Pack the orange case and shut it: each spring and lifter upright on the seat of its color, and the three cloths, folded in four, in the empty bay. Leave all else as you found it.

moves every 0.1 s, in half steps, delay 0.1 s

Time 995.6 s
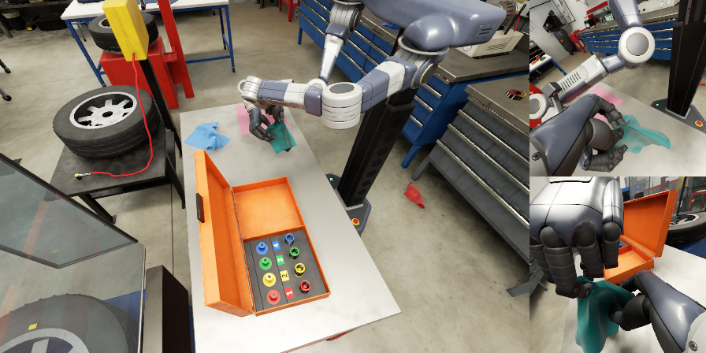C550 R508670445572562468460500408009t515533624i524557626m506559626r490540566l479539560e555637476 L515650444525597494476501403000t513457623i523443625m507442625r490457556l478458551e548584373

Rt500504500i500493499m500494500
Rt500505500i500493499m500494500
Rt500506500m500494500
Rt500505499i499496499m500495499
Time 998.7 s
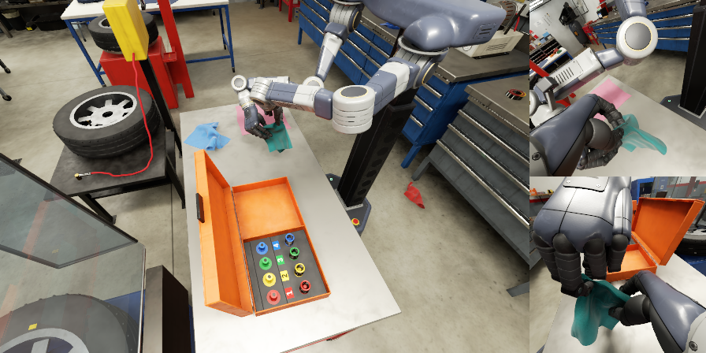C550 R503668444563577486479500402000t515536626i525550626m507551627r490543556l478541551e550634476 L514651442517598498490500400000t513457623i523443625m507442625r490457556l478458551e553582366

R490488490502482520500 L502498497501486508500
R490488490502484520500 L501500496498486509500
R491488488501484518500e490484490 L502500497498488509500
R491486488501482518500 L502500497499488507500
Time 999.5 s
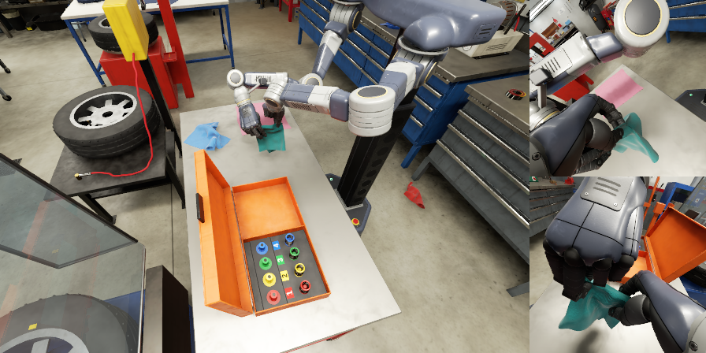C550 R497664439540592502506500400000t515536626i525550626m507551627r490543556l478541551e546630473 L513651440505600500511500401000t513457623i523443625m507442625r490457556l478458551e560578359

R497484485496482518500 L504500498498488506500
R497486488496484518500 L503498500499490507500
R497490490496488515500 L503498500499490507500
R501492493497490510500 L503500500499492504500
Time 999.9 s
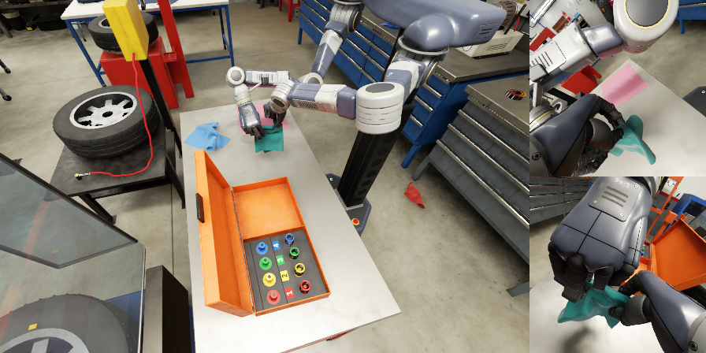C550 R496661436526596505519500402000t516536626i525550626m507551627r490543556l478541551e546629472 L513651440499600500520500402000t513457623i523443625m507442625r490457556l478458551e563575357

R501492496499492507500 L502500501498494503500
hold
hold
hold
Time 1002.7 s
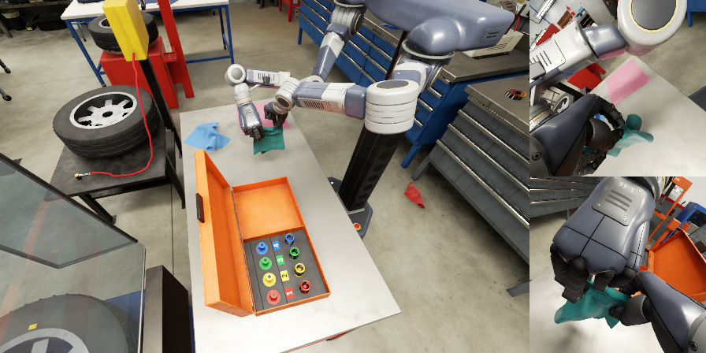C550 R495656425520598505524500403000t516536626i525550626m507551627r490543556l478541551e546627460 L513648429497600498525499403000t513457623i523443625m507442625r490457556l478458551e564571346

B514557501
L504498501 B515558500
B514557500
B513555500
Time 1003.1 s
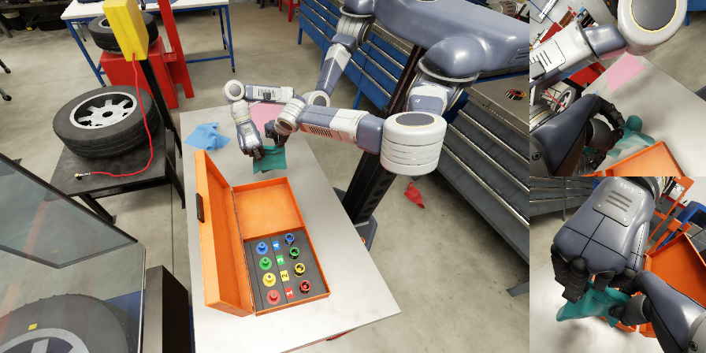C550 R495656398520598505525500403000t516536626i525550626m507551627r490543556l478541551e546627435 L513648403497600499525500403000t513457623i523443625m507442625r490457556l478458551e565570321

B512550500
B511542500
B509533501
B506524500
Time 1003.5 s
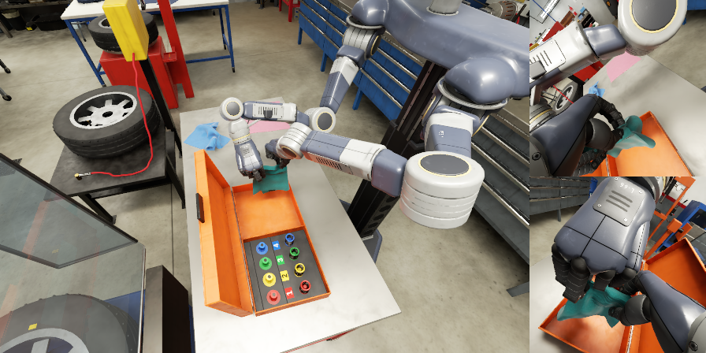C550 R496656375520598506525501403000t516536626i525550626m507551627r490543556l478541551e546627412 L514648380497600499525500403000t513457623i523443625m507442625r490457556l478458551e565570298

B503513500
hold
hold
hold
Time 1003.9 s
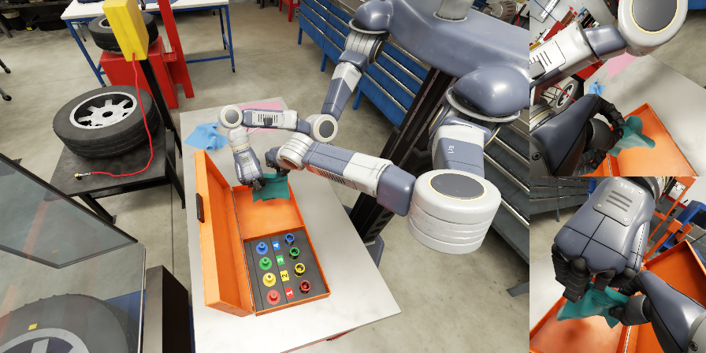C550 R496656368520598506525501403000t516536626i525550626m507551627r490543556l478541551e546627405 L514648373497600499525500403000t513457623i523443625m507442625r490457556l478458551e565570292

hold
hold
R501500498
hold
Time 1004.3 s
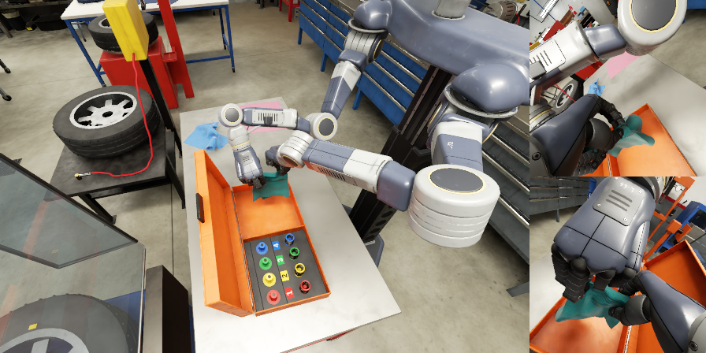C550 R496656369520598505525500403000t516536626i525550626m507551627r490543556l478541551e546627405 L514648374497600499525500403000t513457623i523443625m507442625r490457556l478458551e565571292

hold
L502498507
hold
hold
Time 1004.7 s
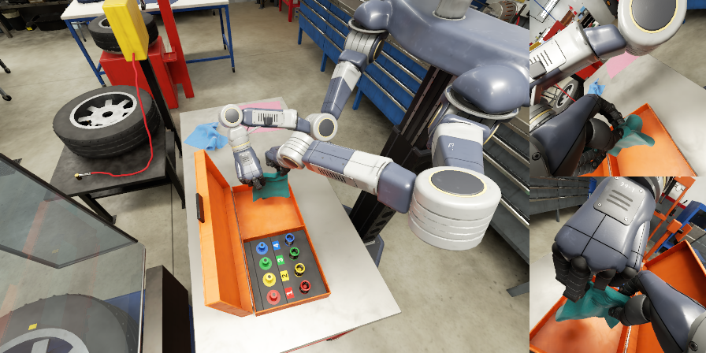C550 R496656369520598505525500403000t516536626i525550626m507551627r490543556l478541551e546627405 L514648374497600499525500403000t513457623i523443625m507442625r490457556l478458551e565570292

hold
hold
hold
hold
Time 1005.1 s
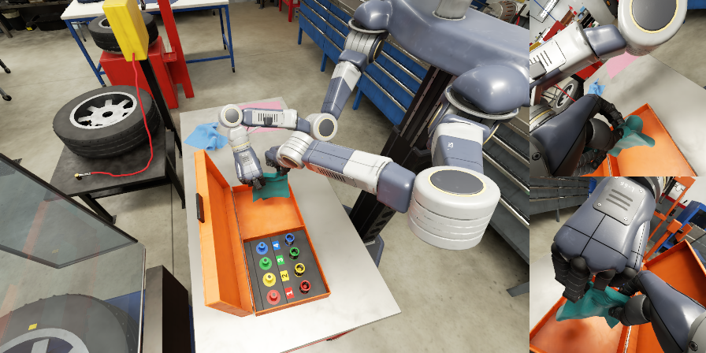C550 R496656369520598505525500403000t516536626i525550626m507551627r490543556l478541551e546627405 L514648374497600499525500403000t513457623i523443625m507442625r490457556l478458551e565570292

R502500494 L503502492
R505504484 L505508481
R507510472 L506512467
R506512467 L506514459
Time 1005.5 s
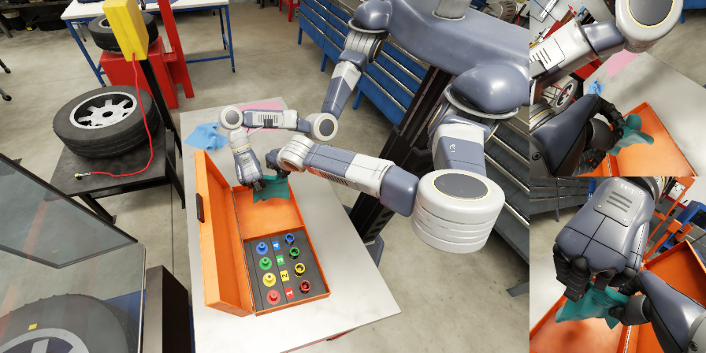C550 R496657367520598505525500403000t516536626i525550626m507551627r490543556l478541551e547627405 L514649371497600499525500403000t513457623i523443625m507442625r490457556l478458551e566571290

R506512464 L506516457
R506512464 L506518459
R506512467 L506522464
R505514468 L505526468500502500500
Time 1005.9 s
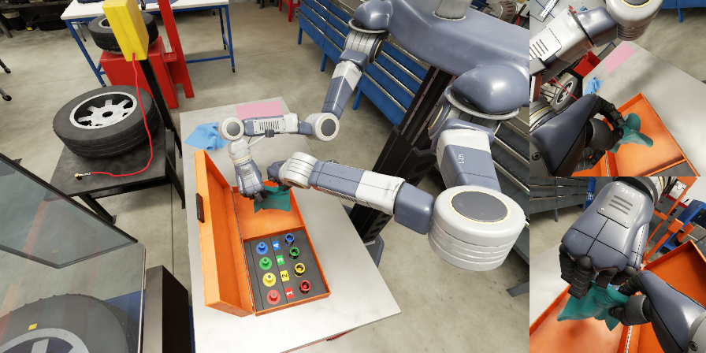C550 R497660358520598506525500403000t516536626i525550626m507551627r490543556l478541551e547625403 L515653361497600499525500403000t513457623i523443625m507442625r490457556l478458551e573575286

R504522475497500500500 L504534478
R505528481 L504542488
R504534488496500499500 L504546498
R502536494496500499500 L503546502
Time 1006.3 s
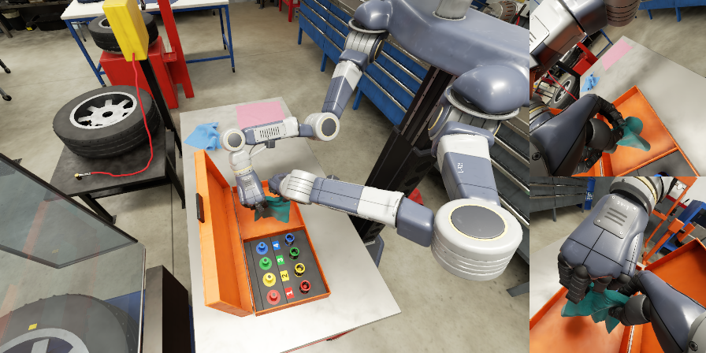C550 R497666352521598505525499403000t516536626i525550626m507551627r490543556l478541551e547625403 L516661356497600499524500403000t513457623i523443625m507442625r490457556l478458551e575581284

R502538501496500499500i494483492 L500544513496500499500
R502538504493500499500 L497542520494500498500
R500536510491500498500 L496540525493498499500
R498534519491500498500 L496540528493500499500
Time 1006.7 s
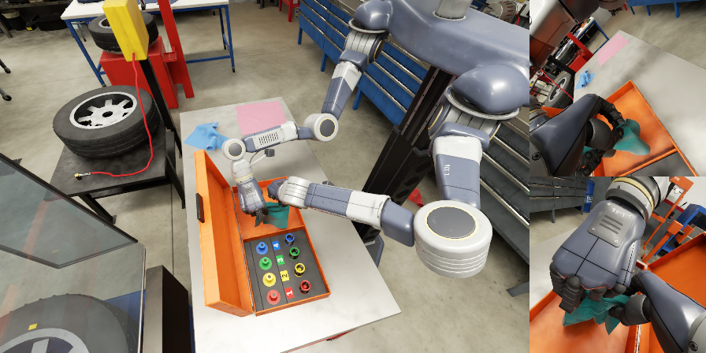C550 R498674352522598500525495403000t515536626i524550626m507551627r490543556l478541551e547627405 L515671359498600496524497403000t513457623i523443625m507442625r490457556l478458551e571585287

R496534522490500497500 L494536531494500498500e462516526
R496532522490500497500e492506514 L493534535494500498500e462518529
R496530525488500499500e493504515 L494532536493500499500
R495528529488500499500 L493530538493500499500
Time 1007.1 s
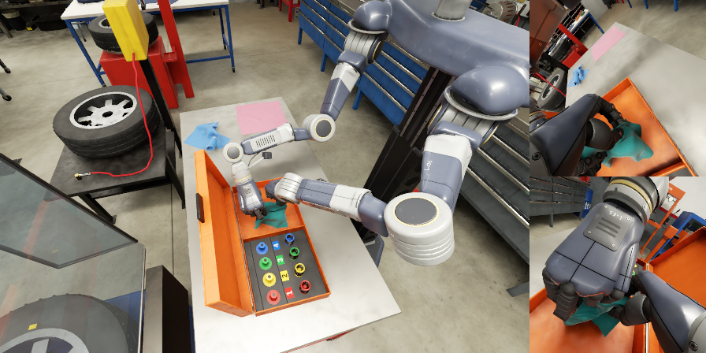C550 R497682355524597493525487404000t515536626i524550626m507551627r490543556l478541551e546630408 L513679365499600492524492403000t513457623i523443625m507442625r490457556l478458551e563588292

R495528532490500497500 L493532538494500498500
R493526532490500497500 L495530539496500499500
R493524532487500497500 L495530539496500499500
R493524532487500497500 L493530538496500499500
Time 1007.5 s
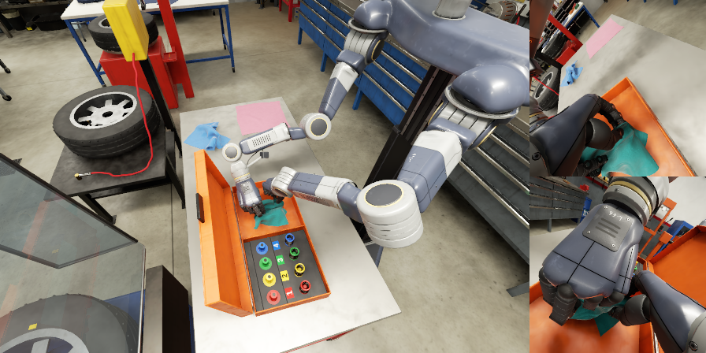C550 R495688362525596485525479405000t515536626i524550626m507551627r490543556l478541551e544632412 L511686372500599487524488404000t513457623i523442625m507443625r490457556l478458551e554589300

R495520529488500496500 L496526535496500499500
R495514526488500496500 L498520529
R497510520488500499500 L500514523
R499506514491500498500 L501510518498500499500
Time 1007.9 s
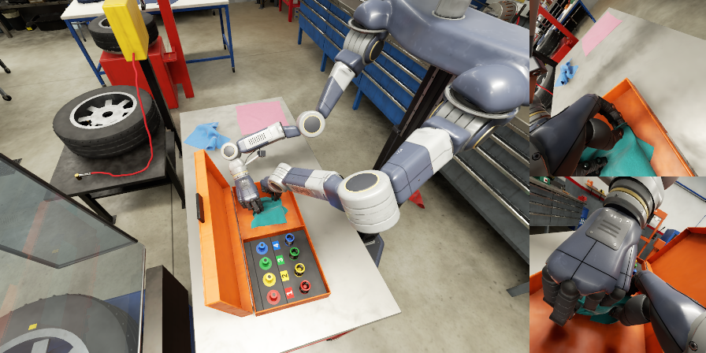C550 R493693367528593476524469408000t515536626i524550626m507551627r490543556l478541551e541633417 L510692379500599485524485404000t513457623i523442625m507443625r490457556l478458551e548592308

R499502507494500498500 L503506510
L505502504500500500500
L504500501
hold
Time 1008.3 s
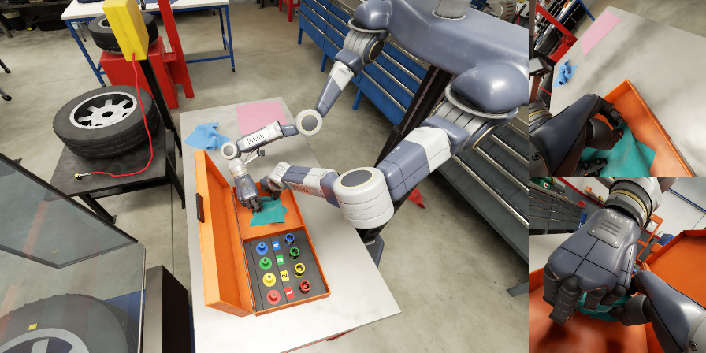C550 R493694369529592472523465409000t515536626i524550626m507551627r490543556l478541551e539633419 L509693380500599484524484404000t513457623i523442625m507443625r490457556l478458551e547592310

R502496501502500501500 L504498501
R500486503508500503500 L507484495504500501500
R502472504515500504500 L509466489507500501500
R503452502519500505500 L511448483512500501500
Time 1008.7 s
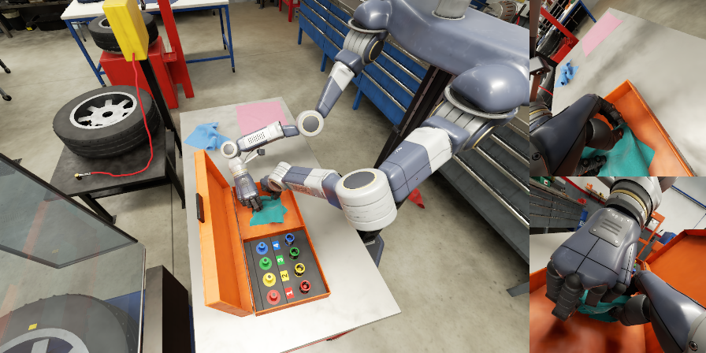C550 R493692369527593476524469408000t515536626i524550626m507551627r490543556l478541551e541633418 L510691379500599486525486404000t513457623i523442625m507443625r490457556l478458551e547592309

R503436502519500505500 L510436480513500503500
R503430505519500505500 L507428485513500503500
R501430508518500504500 L505428491510500503500
R496434518513500503500e496484482 L503428500509500502500
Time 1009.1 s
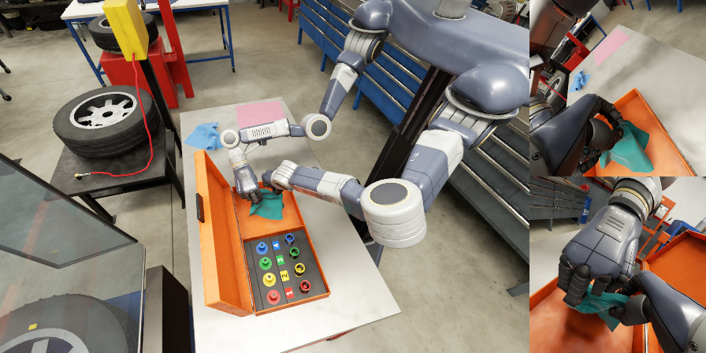C550 R493679370524597489524483405000t515536626i524550626m507551627r490543556l478541551e545634414 L511677376498600495525496403000t513457623i523442625m507443625r490457556l478458551e555587299

R495438526509500502500 L498430509507500501500
R494440533507500501500 L496432522
R493444538507500501500 L494436533e491474508
R491446541507500501500 L492440542e482476519
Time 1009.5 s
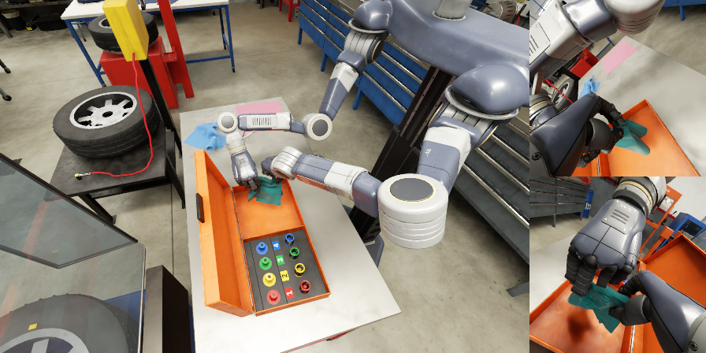C550 R491666376522597495524490404000t515536626i524550626m507551627r490543556l478541551e545632411 L510661379497600499525500403000t513457623i523442625m507442625r490457556l478458551e558580296

R490452543506500502500 L491444544e479466524
R489466540e474508546 L492458539e479474524
R493482535e471524576 L493474535e481486521
R496496538501500498500e473526573 L494486533e481494521
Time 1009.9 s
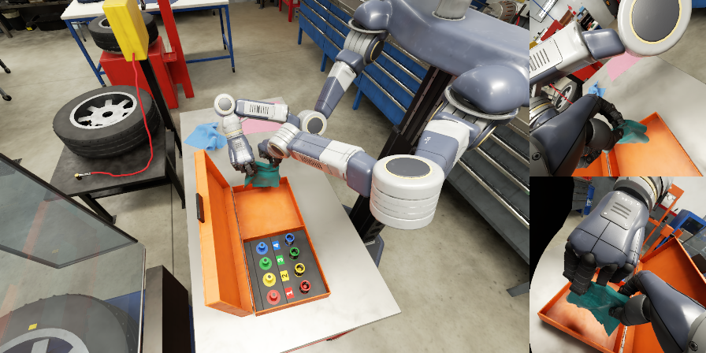C550 R489657385521598499524494403000t515536626i524550626m507551627r490543556l478541551e541631415 L508651387497600499525500403000t513457623i523442625m507442625r490457556l478458551e554574301

R493496538e474518566 L492486539e479494527
R490498548e473514573 L489490553e469496539
R488500561e474508579 L487496566502500501500e463498550
R485502567e476504576 L483500570
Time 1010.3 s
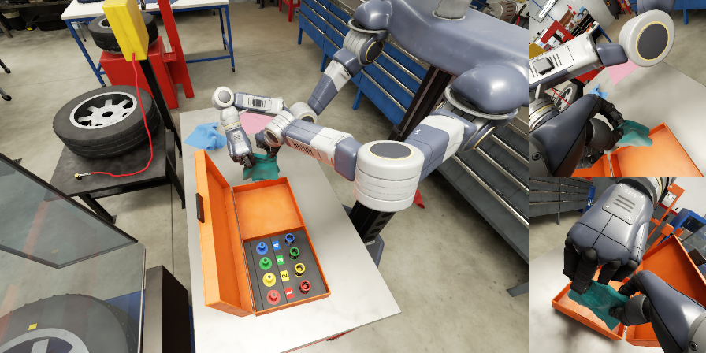C550 R487657394521598499524494403000t515536626i524550626m507551627r490543556l478541551e536636431 L505649397497600499525500403000t513457623i523442625m507442625r490457556l478458551e549572307

R487508566e481502566 L483504570
R488520557e489502553 L487518566
R490532548 L490530555
R493538535 L493538538
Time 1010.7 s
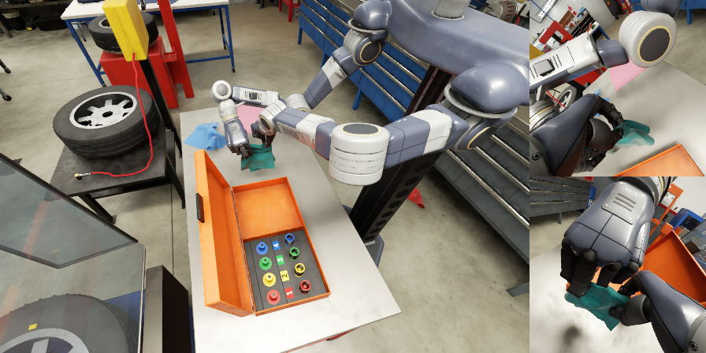C550 R483660408521598499524493403000t515536626i524550626m507551627r490543556l478541551e533638445 L502652412497600499525500403000t513457623i523442625m507442625r490457556l478458551e541573320

R497536523 L496538525
R499528514 L498532516
R500518510 L500520510
R502508504 L502510504
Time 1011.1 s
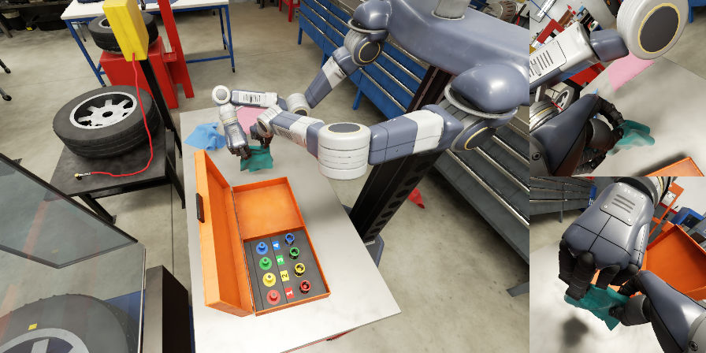C550 R482667413521598499524493403000t515536626i524550626m507551627r490543556l478541551e534639449 L500660418497600499525500403000t513457623i523442625m507442625r490457556l478458551e538578327

hold
hold
hold
hold
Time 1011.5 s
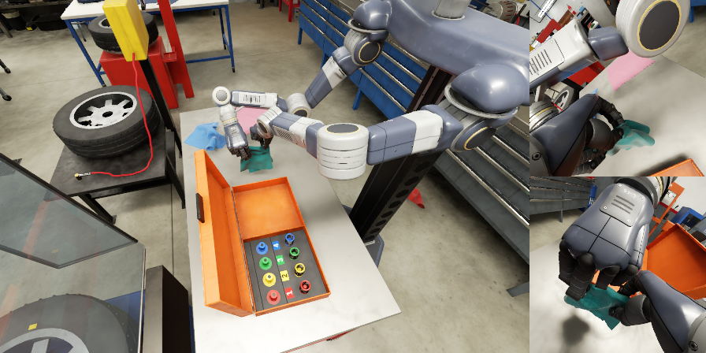C550 R482668413521598499524494403000t515536626i524550626m507551627r490543556l478541551e534639449 L500660418497600499525500403000t513457623i523442625m507442625r490457556l478458551e537579328

hold
R502496497 L504496498
hold
hold
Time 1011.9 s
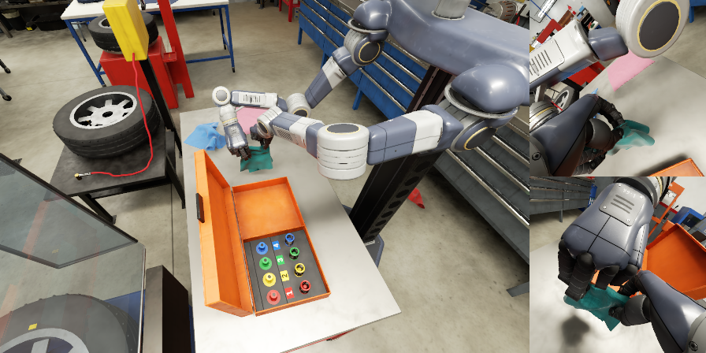C550 R482668413521598499524494403000t515536626i524550626m507551627r490543556l478541551e534639449 L500660418497600499525500403000t513457623i523442625m507442625r490457556l478458551e537579328

hold
hold
hold
hold
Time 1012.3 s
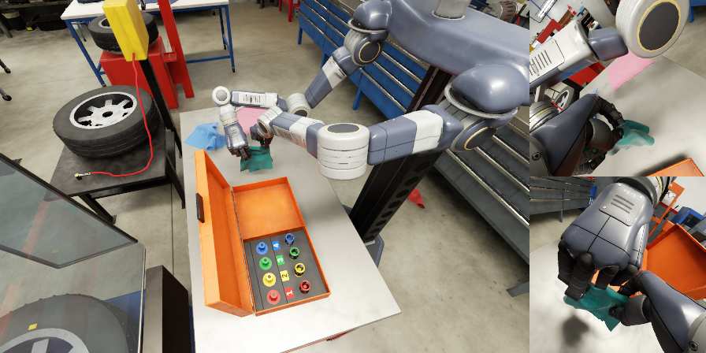C550 R482668413521598499524494403000t515536626i524550626m507551627r490543556l478541551e534639449 L500660418497600499525500403000t513457623i523442625m507442625r490457556l478458551e537579328

hold
R503504492 L505504491
R507510485 L508512481
R508518476 L511520470503500500500
R511520470500498500500 L511524463
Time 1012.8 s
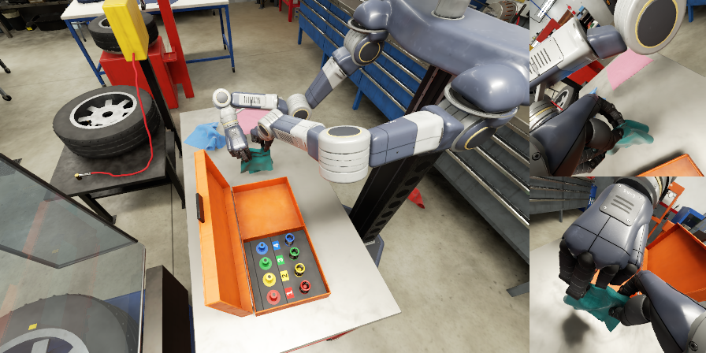C550 R483670411521598499524493403000t515536626i524550626m507551627r490543556l478541551e534639448 L501662415497600500525500403000t513457623i523442625m507442625r490457556l478458551e538579326

R511522466 L512526461503500502500
R510522467 L514524460
R511522470 L514524460503500500500
R512520469 L514522460503500500500
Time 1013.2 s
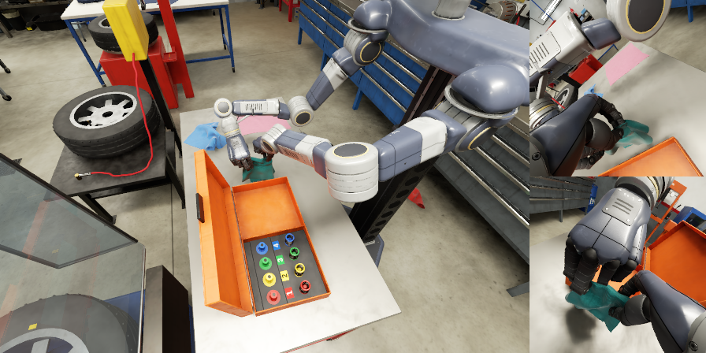C550 R484675404522598499525494403000t515536626i524550626m507551627r490543556l478541551e536640446 L503668407496600502525503403000t513457623i523442625m507442625r490457556l478458551e541583319

R510520467500500500500 L514520460
R510518465 L513518457502500501500
R510514465502500501500 L515516458504500501500
R511512463 L513516457
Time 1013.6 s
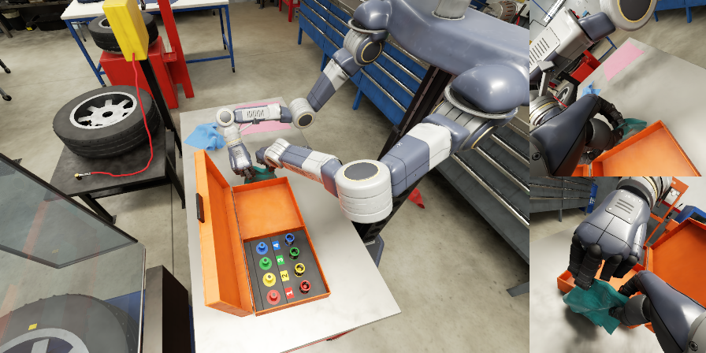C550 R486679396522598499525494403000t515536626i524550626m507551627r490543556l478541551e537641443 L505672398496600504525505403000t513457623i523442625m507442625r490457556l478458551e546588311

R513512464502500501500 L513516457503500500500
R513512464503500500500 L515516458503500500500
R510512465 L515518458504500501500
R510512465502500501500 L515520458
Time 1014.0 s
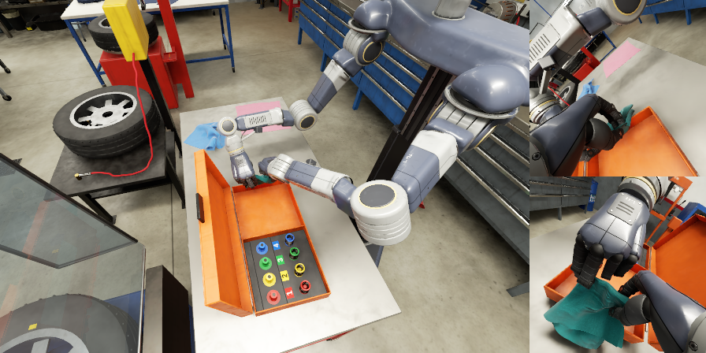C550 R489682388522598501525496403000t515536626i524550626m507551627r490543556l478541551e538641440 L508676388495600507525508403000t513457623i523442625m507442625r490457556l478458551e553593303

R511514466503500502500 L515520458503500500500
R511516466 L514520460504500501500
R510516467502500501500 L514522460
R510516467502500501500 L514524460503500500500
